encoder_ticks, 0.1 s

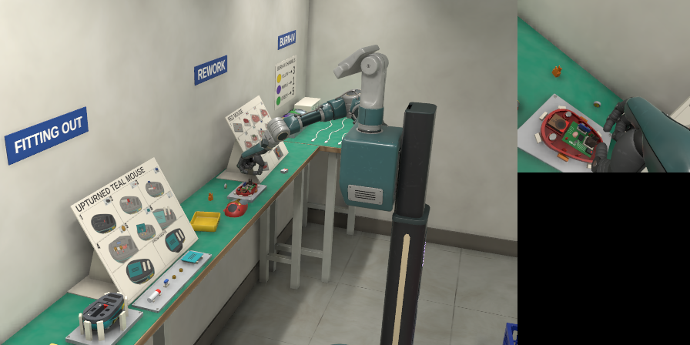R joints 110 70 -122 113 59 -50 56, 541 -286 845, 1 -1 -100, 100 -1 1, 8, tips 17 30 106, 18 63 108, 6 43 74, -10 40 66, -21 39 60. Torso joints 589. Base. Camera -220 1731 1656, 32 -88 -35, -94 -34 1
3296,2849,658,3331,2716,1479,2685,8,17,30,106,18,63,108,6,43,74,-10,40,66,-21,39,60,589,0,0,2048

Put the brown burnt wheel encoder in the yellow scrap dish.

3263,2842,654,3323,2685,1501,2707,9,17,29,106,18,63,107,6,44,73,-10,40,66,-21,39,60,589,0,0,2048
